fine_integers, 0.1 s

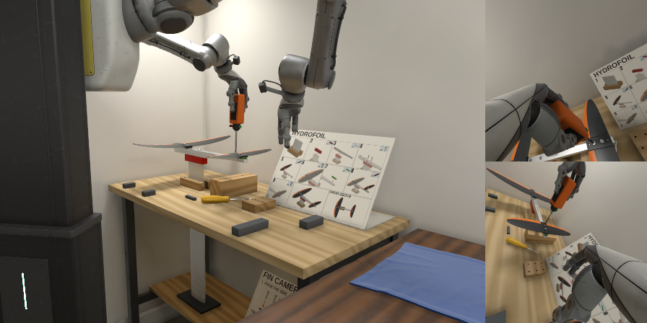R 320 -515 254, 0 0 -100, 100 9 0, 74, tips 11 6 134, 25 96 136, 7 97 135, -11 44 71. L 554 -331 346, -1 1 -100, -90 44 1, 36, tips 14 -25 134, 25 -77 136, 7 -77 136, -12 -68 131. Base. Camera -829 -554 391, 97 14 -17, 15 -99 0
32049,-51525,25437,21186,23176,53,7416,1125,584,13398,2549,9579,13577,680,9661,13537,-1079,4374,7147,55448,-33099,34561,16580,-26672,-185,3570,1443,-2503,13352,2548,-7671,13553,660,-7715,13572,-1177,-6842,13093,0,0,0

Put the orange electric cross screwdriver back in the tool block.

32056,-51490,25415,21185,23179,62,7456,1145,530,13418,2546,9600,13576,676,9681,13539,-1078,4373,7155,55416,-33067,34733,16698,-26590,-197,2057,1742,-6000,12148,2338,-5497,12857,610,-6283,13124,-1176,-6510,12994,7,-3,-2
